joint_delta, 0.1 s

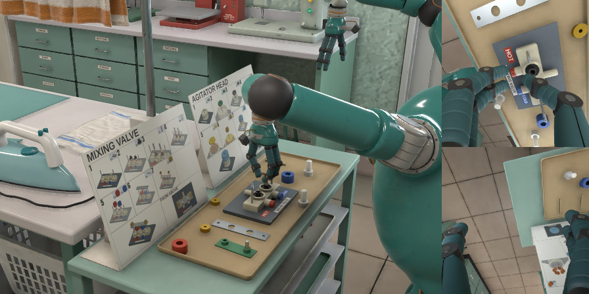R joints -38 147 70 78 127 -99 -57, 453 -273 323, 0 0 -100, 0 100 0, 126, tips 0 -75 146, 12 74 147, -12 74 147. L joints 120 78 -103 120 -70 77 47, 386 236 128, -6 3 -100, 97 -22 -6, 17, tips 0 18 146, 12 -17 146, -12 -16 147. Torso joints 471. Base. Camera -342 1385 798, 55 -73 -40, -80 -61 0

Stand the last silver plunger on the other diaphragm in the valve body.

R497502499500500502499500 L481616488548471511441501t500500500i500500500m500500500 T501 B500500500
